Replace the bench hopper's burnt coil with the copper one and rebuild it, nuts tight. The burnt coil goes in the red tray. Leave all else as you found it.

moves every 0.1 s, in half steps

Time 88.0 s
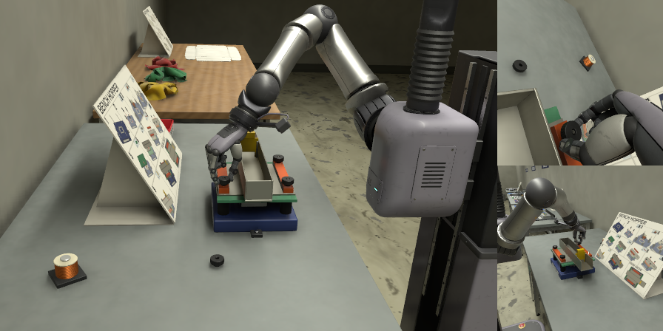C523 R489602484500600501415501448009t513524604i513555605m505536556r492534550e544530556

R497498499498388501500t500514496i502484495m500500498r500501498
R497500499498386501500t500513496i502485495m500501498r500501498
R497500499498382501500t500513496i502486496
R497500499500370500500t500515496i503485496r500501499e434588497
R499500496499356498500t500521493i503478492
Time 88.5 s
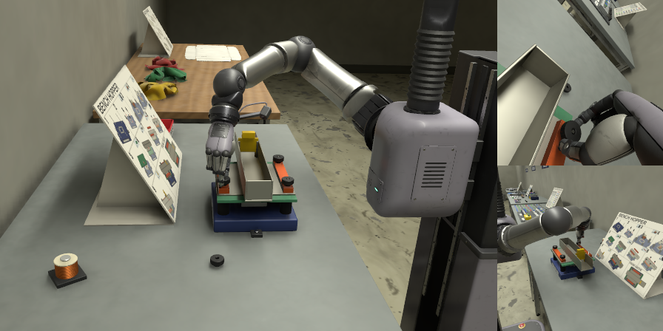C523 R489602483499600502491501400010t514524604i513556605m505537553r492535547e534550566

R499500496497348499500t500523492i504475490
R501500496497344497500t500521492
R503500497497344497500i504477491
R506500500499358498500e436520403
R504498501499402498500
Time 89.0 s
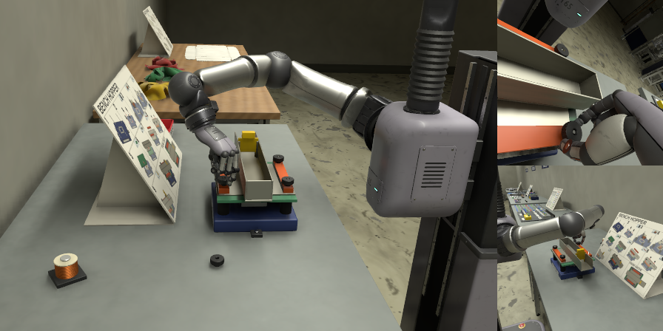C523 R489602483499600499583500445010t513524604i512556605m505537553r492536547e518558550

R504498501t501519493
Ri504479492
Rt501518494
Ri504480493
Rt503517495i503481494
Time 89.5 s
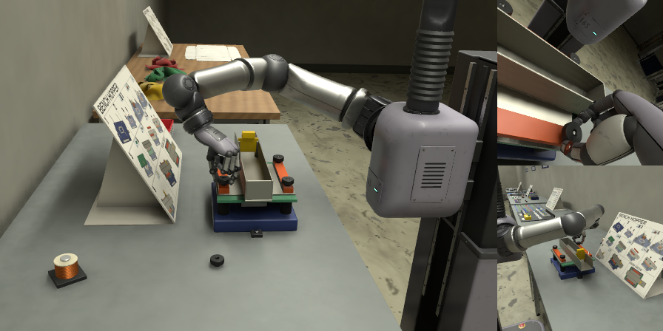C523 R489602483500600499590500456010t510524604i514556605m505537553r492536547e516559545

R502500499502508499500t501508498i500491498
R502498499502518499500t501500500i499500500
R500496500502554499500t501498500i499502500
R497490499501598502500t502497500i500503500
R496484499501632502500t502496500i500504500
